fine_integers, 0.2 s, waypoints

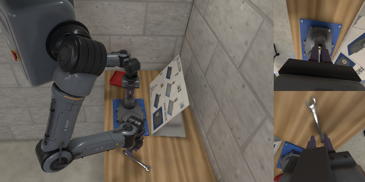R 231 -264 902, 0 0 -100, -97 -23 0, 30. L 407 10 969, 0 0 -100, 83 -56 0, 12. Base. Camera -156 -711 1879, 47 55 -69, 80 -59 7
23143,-26408,90226,-24593,19521,6,3039,40729,1047,96949,-27743,-14712,39,1182,0,0,0

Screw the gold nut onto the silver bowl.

23169,-26425,90236,-24591,19520,0,3039,40777,1139,96859,-30439,-7978,-46,43,12,1,0
